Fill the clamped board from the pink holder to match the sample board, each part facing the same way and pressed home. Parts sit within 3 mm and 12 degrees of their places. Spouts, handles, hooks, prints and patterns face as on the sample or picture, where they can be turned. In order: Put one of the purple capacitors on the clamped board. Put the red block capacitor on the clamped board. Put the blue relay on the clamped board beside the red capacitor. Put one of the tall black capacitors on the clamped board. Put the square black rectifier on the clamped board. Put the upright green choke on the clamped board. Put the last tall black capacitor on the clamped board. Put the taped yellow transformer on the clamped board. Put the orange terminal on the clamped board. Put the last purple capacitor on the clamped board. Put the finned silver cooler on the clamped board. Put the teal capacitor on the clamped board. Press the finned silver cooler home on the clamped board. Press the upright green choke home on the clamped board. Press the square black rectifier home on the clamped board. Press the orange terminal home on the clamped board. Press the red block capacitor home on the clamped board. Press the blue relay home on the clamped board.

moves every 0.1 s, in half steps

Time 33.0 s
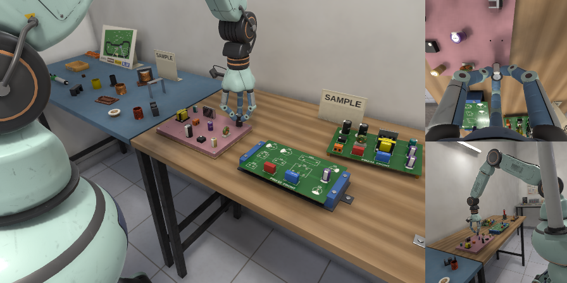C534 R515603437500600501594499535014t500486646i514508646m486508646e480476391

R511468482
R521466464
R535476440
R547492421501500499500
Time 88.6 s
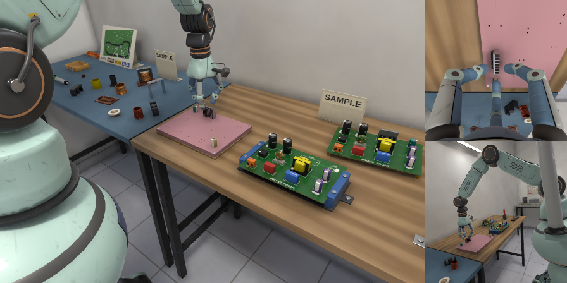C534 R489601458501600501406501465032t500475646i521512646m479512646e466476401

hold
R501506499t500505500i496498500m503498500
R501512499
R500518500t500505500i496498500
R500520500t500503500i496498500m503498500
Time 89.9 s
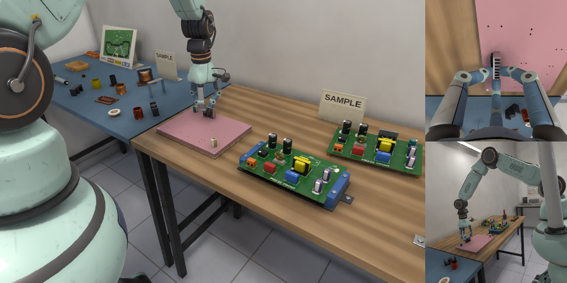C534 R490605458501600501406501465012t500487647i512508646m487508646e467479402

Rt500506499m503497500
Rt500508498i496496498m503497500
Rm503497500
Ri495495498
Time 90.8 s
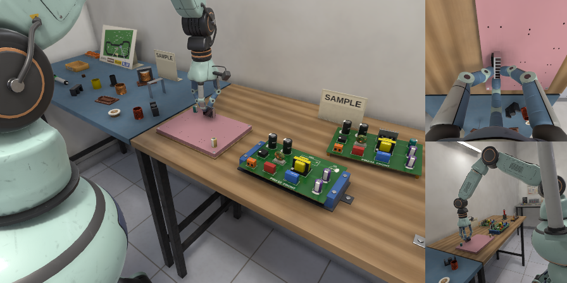C534 R490602458500600501406501467012t500488648i513509647m487508648e467477401

R527426470500538500500
R547436448501564501500
R563460433501584501500
R572482425499596501500
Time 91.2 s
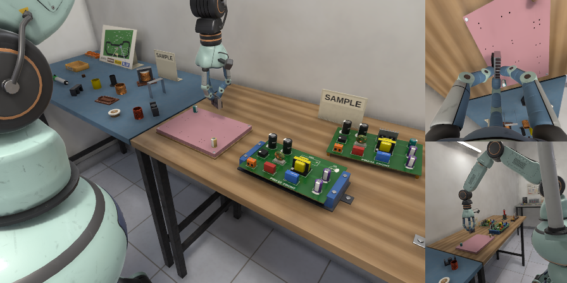C534 R500589447500600502401500510012t500488648i513509647m487508648e469467391

R575494419499600501500
R575500419497602500500
R575500419497602500500
R574500421499600501500
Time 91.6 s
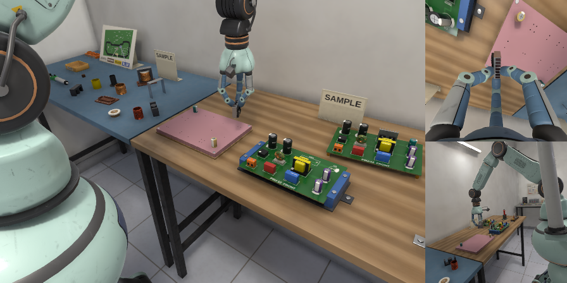C534 R514589432500600501428499570012t500488648i513509647m487508648e477465382

R575500419500600500500
R574500421499600499500
R574500421497602500500
R574500421499600501500
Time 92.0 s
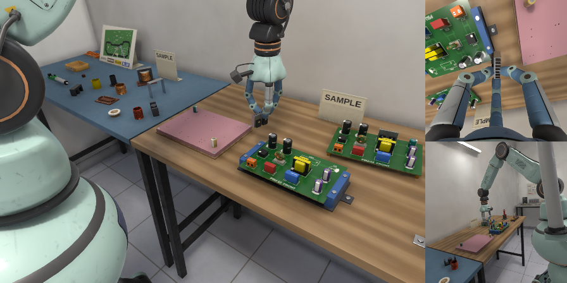C534 R532589413500600501505499600012t500488648i513509647m487508648e484465374

R577500421499600501500
R575500422497600500500
R572502422497598500500
R563508430499588499500
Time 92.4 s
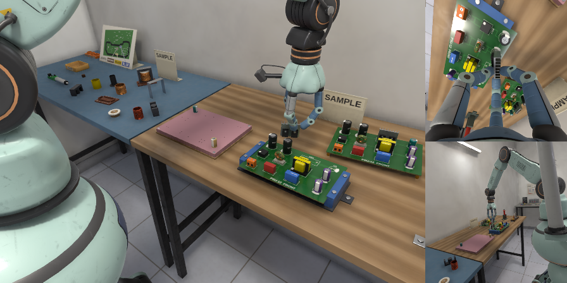C534 R549589395499600501572500569012t500488648i513509647m487508648e492467366

R555516441499574499500
R538530462499550499500
R518540481500526500500
R506536495500510500500
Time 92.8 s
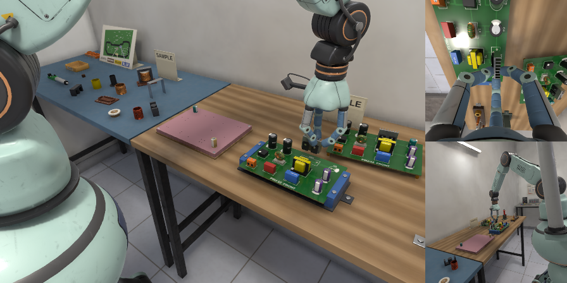C534 R557595386499600501593500536012t500488648i513509647m487508648e499473363

R501526499
R500512500
hold
hold
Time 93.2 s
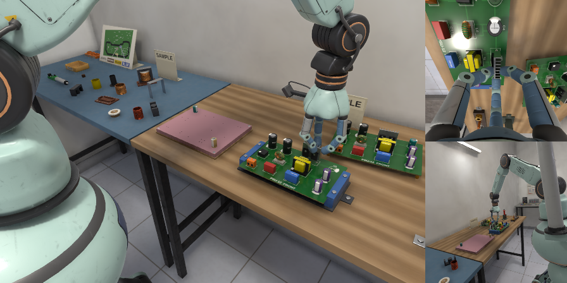C534 R558598386499600501594500535012t500488648i513509647m487508648e500475363

R496504501500498497500
R494510503499498496500
R496510501
R501508499
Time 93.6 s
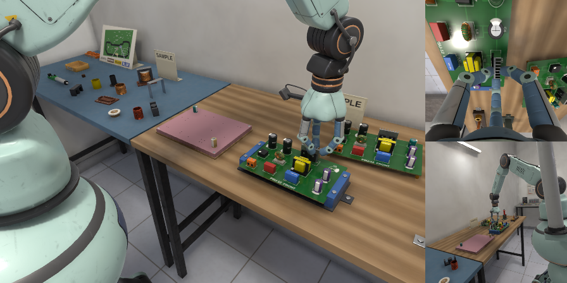C534 R557600386501600500593499535012t500488648i513509647m487508648e500475364

R506504497
hold
R500500503
R496500504
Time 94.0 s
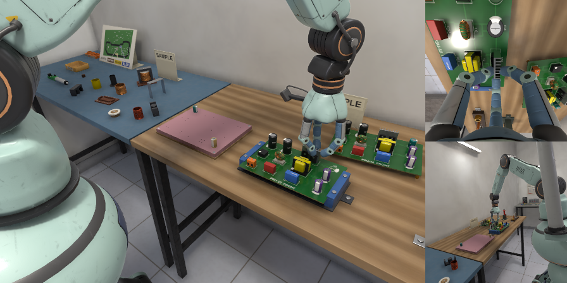C534 R557601386501600500593499536012t500488648i513509647m487508648e500475364

R499502501
R501504499
hold
hold
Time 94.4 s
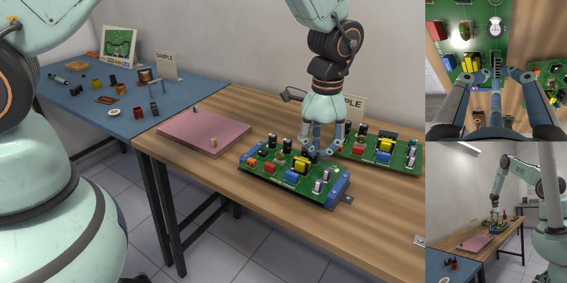C534 R557601386501600500593499536012t500489648i512509647m487508648e501476364

hold
R500504500t500503499i497497499m502499499
R500506500t500499500i499500500m501500500
R500504500t500498500i502501500m498501500
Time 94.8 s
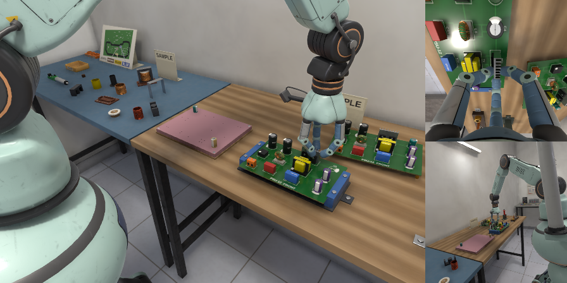C534 R557601386501600500593498536012t500488648i513509648m487508648e501476364

R500498500t500496500i504502500m496502500
R499488501t500489499i509504499m491505499
R496478504t500487498i510504499
R484474515t500492499i505502500m495502499
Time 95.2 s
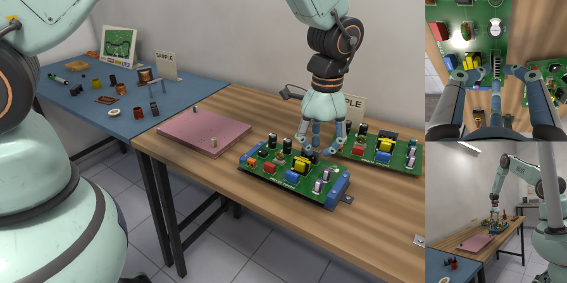C534 R557599387501600500593498536030t500478647i520512647m480512648e500474364

R468474533i502500500
R444484557m500500499
R429494577t500501500
R419500586
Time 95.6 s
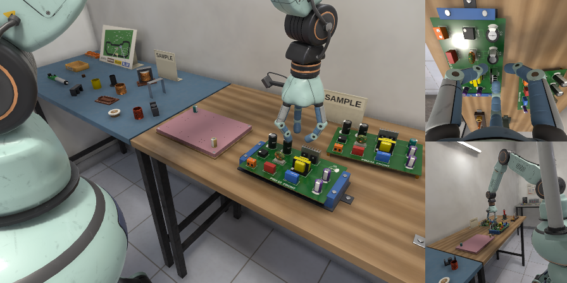C534 R546596398502600500593498536034t500475647i522513647m479512647e493470369

R416500589i499500500
R413500589
R413500592
R415500590
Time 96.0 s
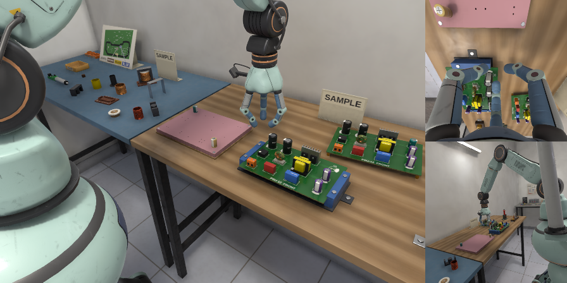C534 R530596415502600500593498535033t500476647i521513647m479513647e484468379

R416500589
R416500589
R416500589
R415500587
